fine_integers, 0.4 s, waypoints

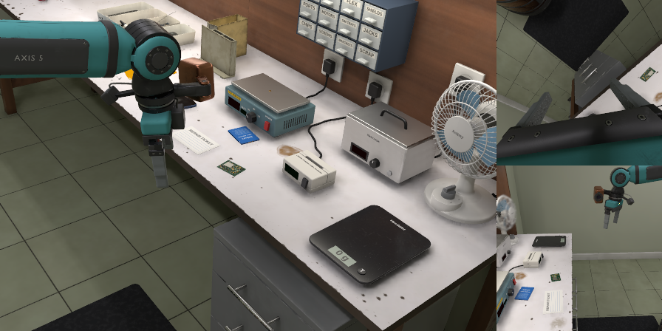R 592 389 215, 8 5 -100, -16 99 4, 110. Camera 823 -489 816, -7 83 -56, 99 12 6
59209,38882,21482,-2403,30460,696,11000

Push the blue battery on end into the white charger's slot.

61974,52612,18642,-4327,29370,1323,10700
